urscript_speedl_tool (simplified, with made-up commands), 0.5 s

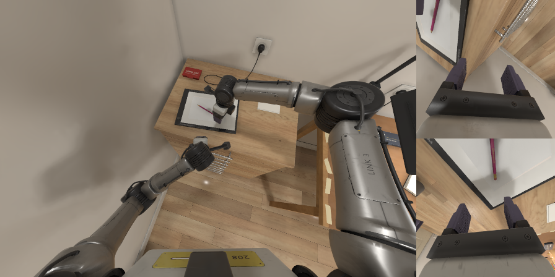R 66 575 347, 0 100 0, 57 0 82, 68. L -29 587 189, -1 89 47, 2 47 -88, 70. Base. Camera 780, 0 93 36, 100 0 0

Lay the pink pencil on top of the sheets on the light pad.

right: speedl(in_tool([-0.164, -0.049, -0.049, 0.00, 0.00, 0.00]), a=5)
right: rq_move(37)
left: speedl(in_tool([0.000, 0.000, 0.000, 0.00, 0.00, 0.00]), a=5)
left: rq_move(64)
set_base([0.000, 0.000, 0.000])
